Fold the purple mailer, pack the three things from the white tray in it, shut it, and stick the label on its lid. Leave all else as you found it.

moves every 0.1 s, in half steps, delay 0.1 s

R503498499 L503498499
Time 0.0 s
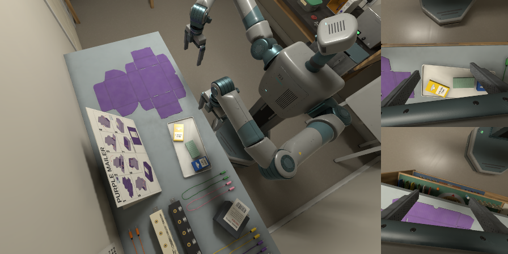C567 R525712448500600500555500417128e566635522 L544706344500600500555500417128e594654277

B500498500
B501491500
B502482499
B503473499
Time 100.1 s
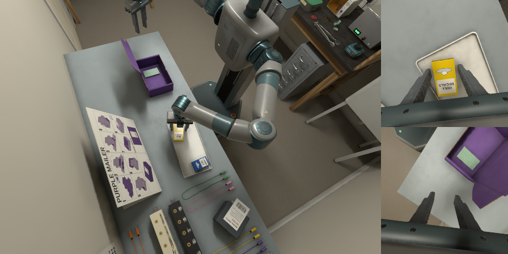C567 R450692472500600500443500418050e461642554 L508740341500600500600500501056e586660308

L502500501500500500500
hold
L502498501
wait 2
L499456510500506500500
L493414521500514500500e488452511
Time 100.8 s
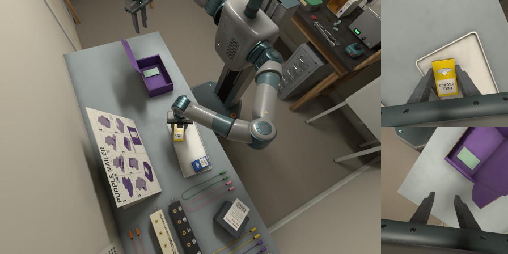C567 R450692472500600500443500418050e461642554 L508740341500600500600500500053e586659308

L485394539500526500500
L481404557500536500500
L475424570500542500500
L473440575500546500500
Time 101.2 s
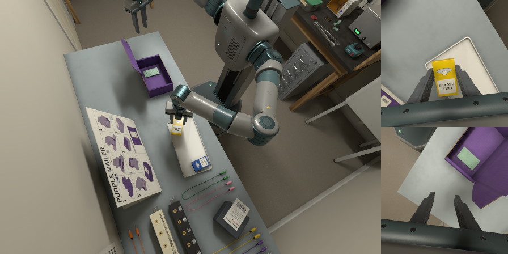C567 R450692472500600500443500418050e461642554 L506723349500600500599500483053e581649312

L473458580501546498500
L475472582500546500500
L473486586500546500500
L475494589500546500500e433490537
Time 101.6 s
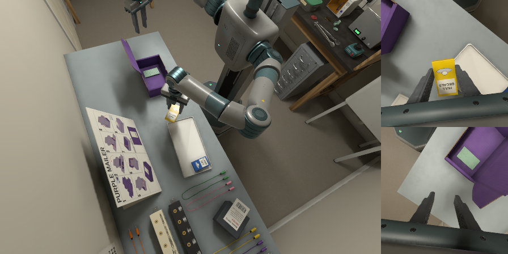C567 R450692472500600500443500418050e461642554 L501716363500600499590500456053e570646317

L475500589500544500500
L474504590502544501500
L471506594502544501500
L465506598502546501500
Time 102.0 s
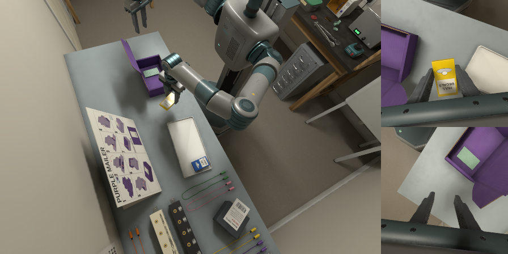C567 R450692472500600500443500418050e461642554 L496716379500600499574499432053e558646325

L456506606500542500500
L450508612500538500500e409504577
L442508616502532501500e411504584
L440510611501528503500
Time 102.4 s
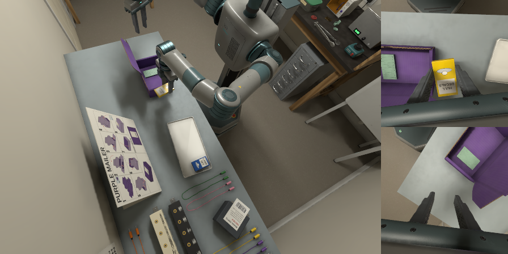C567 R450692472500600500443500418050e461642554 L487718399501600499554499416053e542646339

L446532594501520503500
L459560573499516502500
L478594541
L490610516
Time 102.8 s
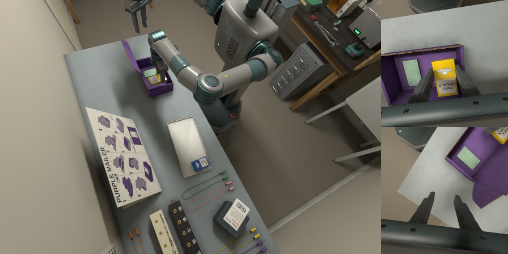C567 R450692472500600500443500418050e461642554 L478725415501600499542499409053e530652351

L499592502
L503558499
L504526499
hold
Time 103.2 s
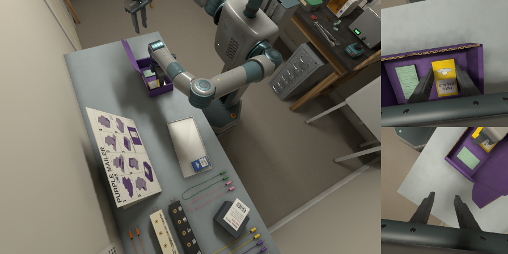C567 R450692472500600500443500418050e461642554 L477740416501600499542499409053e529660351

hold
hold
L503498499500500500500
hold
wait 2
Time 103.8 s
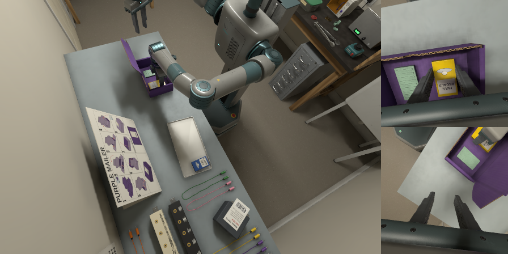C567 R450692472500600500443500418050e461642554 L477741416500600500542500409053e529660350

L503498499500500500510
L503498499500500500509
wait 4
L502496501
L502454501
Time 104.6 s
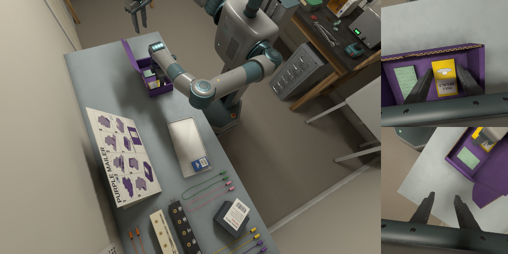C567 R450692472500600500443500418050e461642554 L477741416500600500542500409062e529660350

L503402499
L510366482
L522366459
L539398420
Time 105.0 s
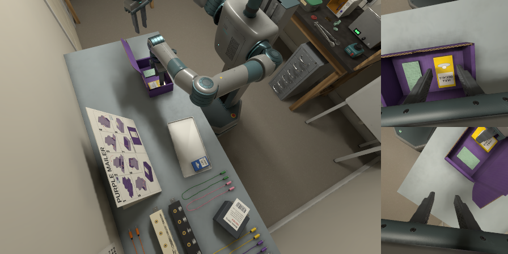C567 R450692472500600500443500418050e461642554 L478724415500600500542500409062e533649348

L553434385500500500505e580468419
L563466361e595488405
L570484353e606500403
L574496354e611512407
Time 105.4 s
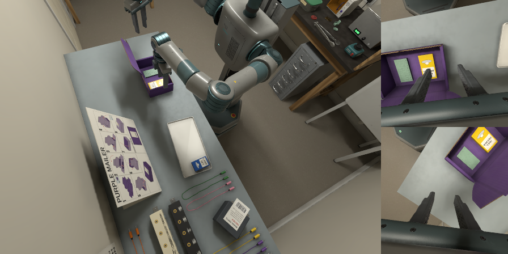C567 R450692472500600500443500418050e461642554 L487712394499600500542500409067e550645331

L577506357e613520415
L577512357e616524423
L579514358e618526432
L579514358e619524441
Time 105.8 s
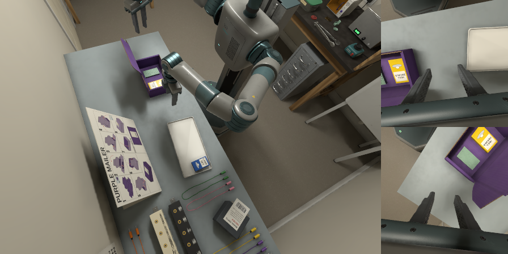C567 R450692472500600500443500418050e461642554 L499714368499600500542500409067e571649316

L579516358
L579516358
L579516358
L577514357
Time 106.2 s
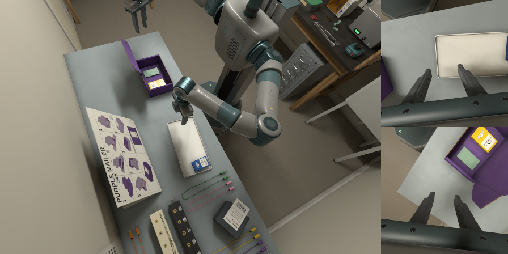C567 R450692472500600500443500418050e461642554 L513717342500600500542501409067e594654307

L577514357e603520482
L577514357
L579514358
L579516360
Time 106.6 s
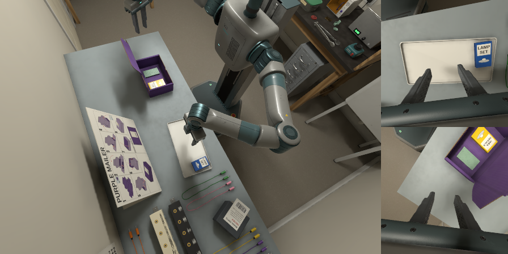C567 R450692472500600500443500418050e461642554 L526720315500600500542501409067e613658304

L577514363
L557510399498502499500
L530504447
hold
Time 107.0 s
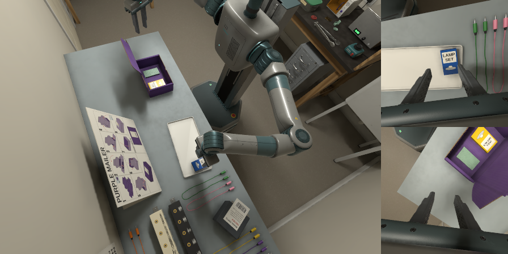C567 R450692471500600500443500418050e461642554 L538722293500600501541501409067e623662303

hold
hold
hold
hold
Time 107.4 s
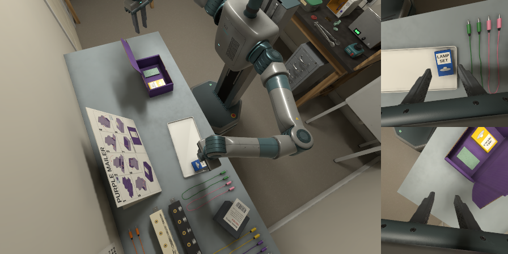C567 R450692471500600500443500418050e461642554 L538722293500600500541500409067e623662303

L501522503500498500497e492498499
L499548504e496512499
L501566504e494518498
L501568504
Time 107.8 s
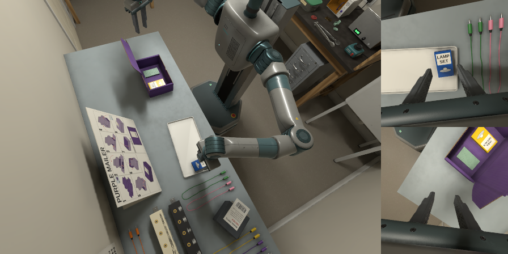C567 R450692471500600500443500418050e461642554 L538728293500600500542500409064e623663303

L501558504
L500544506
L496524511
L494510519
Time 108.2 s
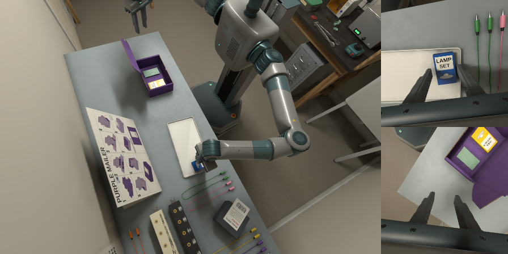C567 R450692471500600500443500418050e461642554 L538738293500600500542500409064e622666303

L494506517
L497510509
hold
hold
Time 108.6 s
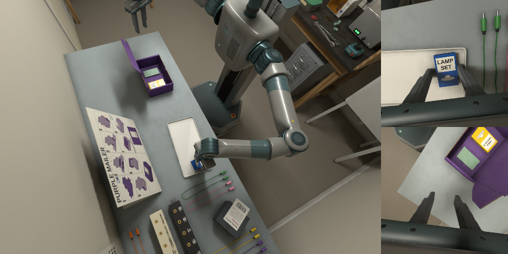C567 R450692472500600500443500418050e461642554 L537740296500600500542500409064e622667303

L502500501
L501498503500500500479
hold
L501498503
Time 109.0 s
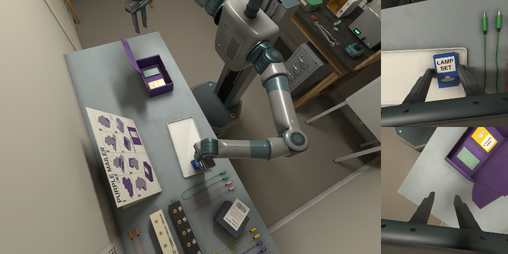C567 R450692471500600500443500418050e461642554 L537740296500600500542500409050e622667303

hold
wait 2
L496458513
L486420529
L469406555
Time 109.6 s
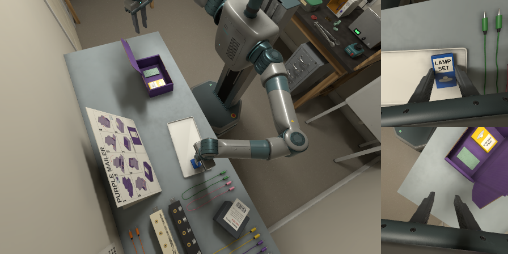C567 R450692471500600500443500418050e461642554 L536737297500600500542500409050e621665303

L455420578
L446434594e435462504
L444440599
L445446602
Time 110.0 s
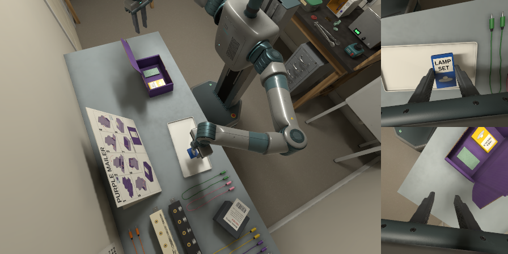C567 R450692471500600500443500418050e461642554 L528723310500600500542500409050e612659304

L444456606
L442470609
L440482611
L442492611e408480522
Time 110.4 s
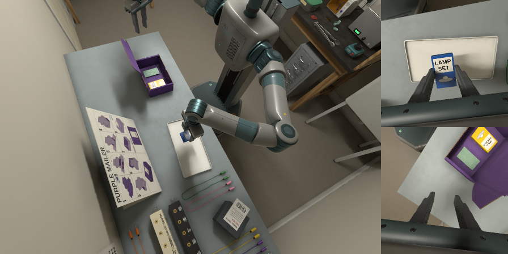C567 R450692472500600500443500418050e461642554 L518716329500600499542499409050e597654306

L442498611
L444502612
L441502613
L443504614
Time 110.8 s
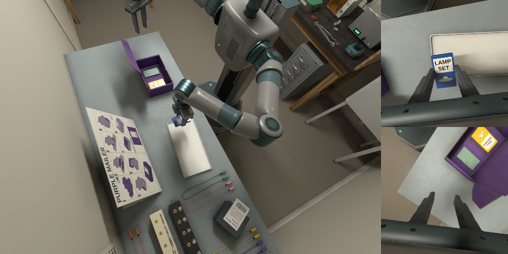C567 R450692472500600500443500418050e461642554 L507716350501600499542499409050e580652312

L443504614e398492546
L443504614e397486554
L441504613
L442504611
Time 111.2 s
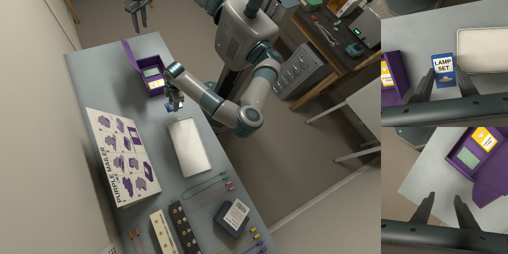C567 R450692472500600500443500418050e461642554 L497717370501600500542499409050e562649321

L442504611
L440504609
L440504609
L439504608e413498585
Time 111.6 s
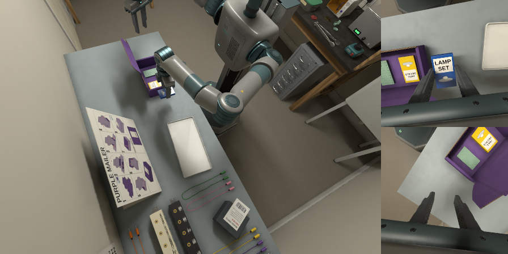C567 R450692472500600500443500418050e461642554 L486718390501600500542499409050e545649334

L437508607
L442524597
L452548581
L471580549499498502500
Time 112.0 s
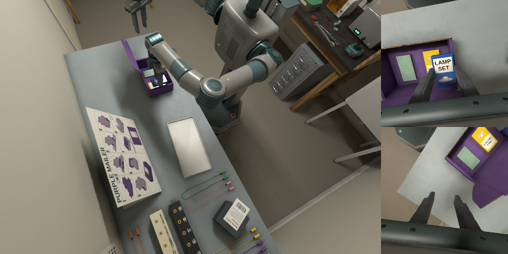C567 R450692472500600500443500418050e461642554 L475721409501600500542499409050e532651349

L489598521
L501574504
L504536499
hold
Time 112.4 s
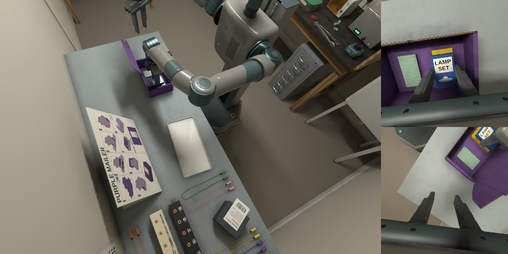C567 R450692472500600500443500418050e461642554 L472735414501600499543499410050e529659351

hold
hold
hold
hold
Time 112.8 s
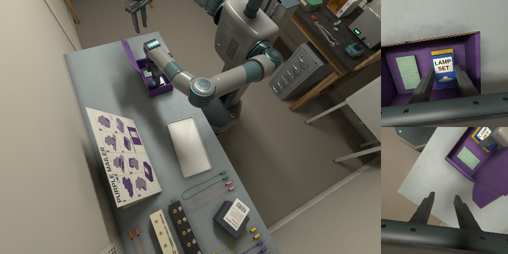C567 R450692472500600500443500418050e461642554 L472736414500600499543499410050e529659351

L503498497
hold
L503498497
hold
hold
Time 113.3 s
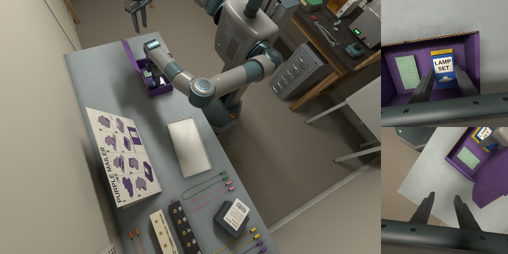C567 R450692472500600500443500418050e461642554 L472736414500600499543499410050e529659351

hold
L503500499
L503506499
L504510501
L504512501502502501500
L504512501
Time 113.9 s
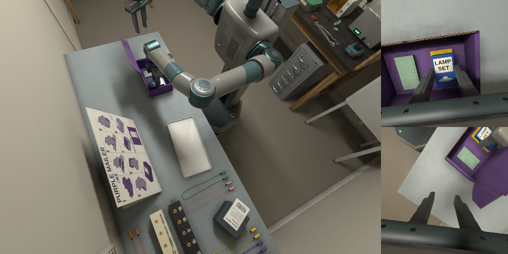C567 R450692472500600500443500418050e461642554 L472737414500600499543499410050e529660351

L504512499
L503498499500500500500
hold
hold
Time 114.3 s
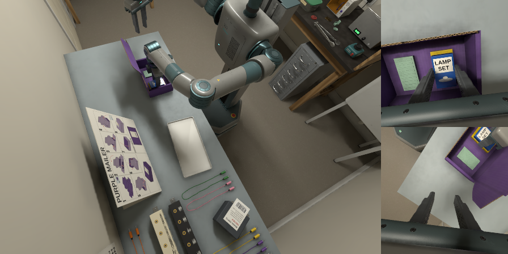C567 R450692472500600500443500418050e461642554 L472738414500600500542500409050e529661351

hold
hold
hold
L503500499500500500510
L504492499500500500509
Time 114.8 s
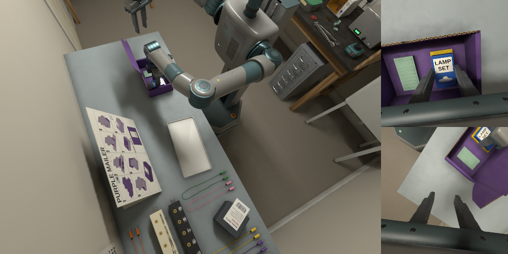C567 R450692472500600500443500418050e461642554 L472738414500600500542500409055e529661351

L504450501
L506400500499498502500
L513370487499488502500
L525370470500472500500
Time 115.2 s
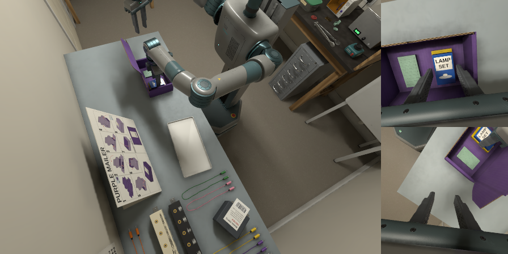C567 R450692472500600500443500418050e461642554 L473727413500600500543500410060e531653350

R503498499 L537394447500454500500
L544418430501438498500
L549436424501430498500e562454447
L549440422500426500500e566454448
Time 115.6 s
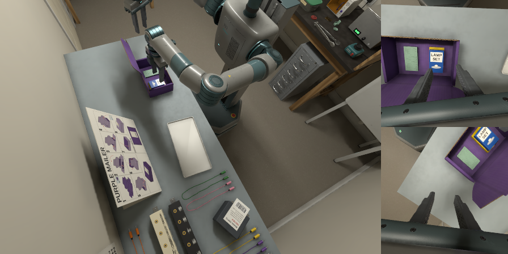C567 R450692472500600500443500418050e461642554 L479709404500600500568500427059e540642342

L549440422500426500500e569454451
L551440422500426500500
L550440420501428498500
L549444424501432498500
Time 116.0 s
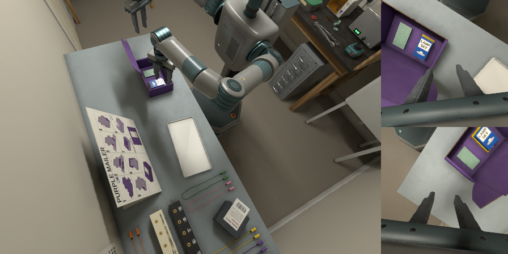C567 R450692472500600500443500418050e461642554 L487698390499600500594501465059e553634333

L535460446501452498500
hold
L506494494
R500500500
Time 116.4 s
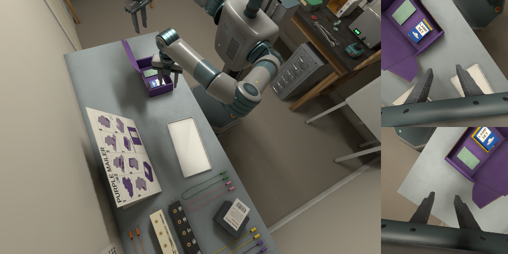C567 R450692472500600500443500418050e461642554 L492692381500600500600500491059e559631329

hold
hold
hold
R504496499
hold
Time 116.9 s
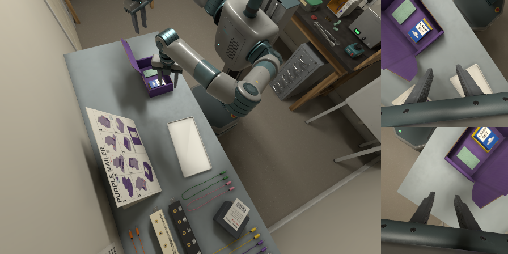C567 R450692472500600500443500418050e461642554 L492692381500600500600500491059e559631329

hold
B496501497
R503498497 B485503488
R506496500 B470506477
B457508467
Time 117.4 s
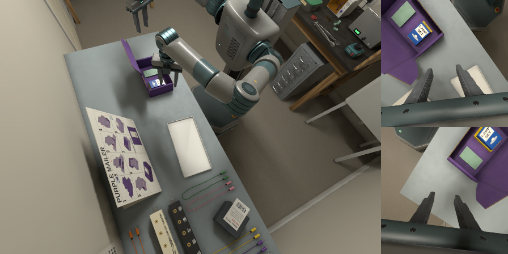C567 R455693478501600500440501420050e470642562 L494693387501600500599499487059e561631333

B449510461
L506496502499500502500 B448511459
B452510462
L496506492 B462508470
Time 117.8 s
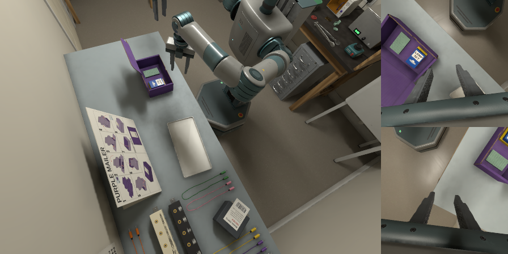C567 R480692504500600500431499428050e503642584 L508692408500600500597500475059e566631346

B476505481
B491502492
hold
hold
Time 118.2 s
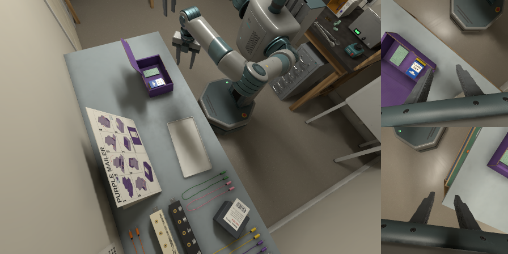C567 R486692510500600500428500430050e513642589 L511693413500600500596500472059e567632350

hold
hold
hold
hold
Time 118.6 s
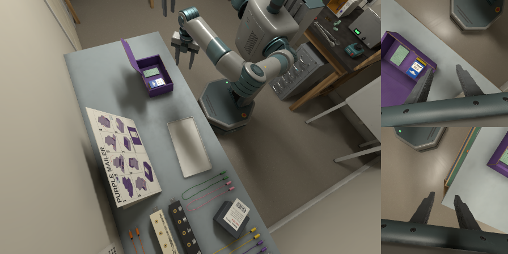C567 R487692510500600500428500430050e513642589 L511692413500600500596500472059e568631350

hold
hold
hold
hold
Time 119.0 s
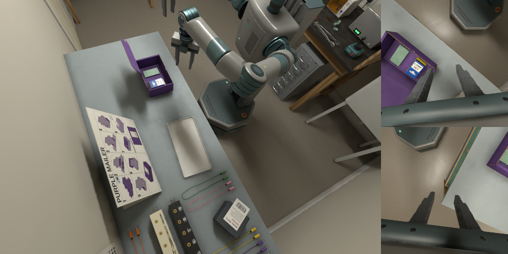C567 R487692510500600500428500430050e513642589 L511693413500600500596500472059e568631350

R468498464500494500500 L484498461500494500491
R429498428500490500500 L465498423500488500500
R403498400500486500500 L450500392500484500500
R397500392502484501500e446486377 L448500385500482500500
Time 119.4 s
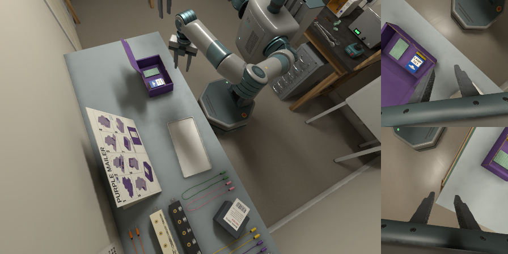C567 R476692500501600500432500427050e506641578 L506692403500600500597500478050e569634347

R398498394501484503500 L446498391499480502500
R399496399499486504500 L444496397499478502500
R398498401 L432500406501470503500
R394502401497504503500 L420506416503460503500e472514520
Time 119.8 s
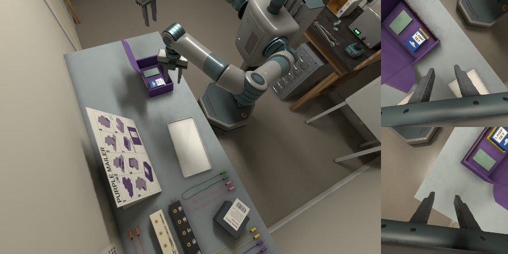C567 R457692482501600500438501422050e498640555 L494692384500600501600500492050e570637345

R391508404495522503500 L410510436504448506500
R391512411493540502500 L406510452504444508500
R401512425491550501500 L413510469504446508500
R413512437491552501500 L425508477502452507500
